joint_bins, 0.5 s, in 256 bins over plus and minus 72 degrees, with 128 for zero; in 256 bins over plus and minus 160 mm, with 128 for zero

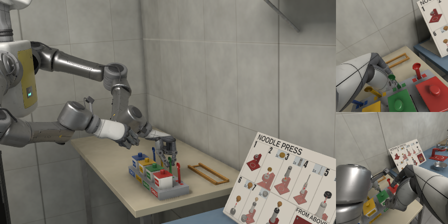R joints 14 77 -54 140 -8 -52 141, 504 -244 202, 36 62 -69, 86 -50 0, 24, tips 14 23 134, 16 79 135, 7 47 80, -11 43 71. L joints 78 6 -100 80 36 -80 133, 650 -163 85, 15 -12 -98, -92 -38 -10, 0, tips 17 -40 134, 17 -61 136, 7 -48 68, -11 -47 60. Torso joints 793. Base. Camera 543 -1687 612, 7 98 -21, 99 -8 -6

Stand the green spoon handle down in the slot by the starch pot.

128 128 128 128 128 128 128 60 128 128 128 128 128 128 128 128 128 128 128 128 128 128 128 128 128 128 128 40 126 139 128 127 118 128 128 128 134 128 130 134 128 128 128 128
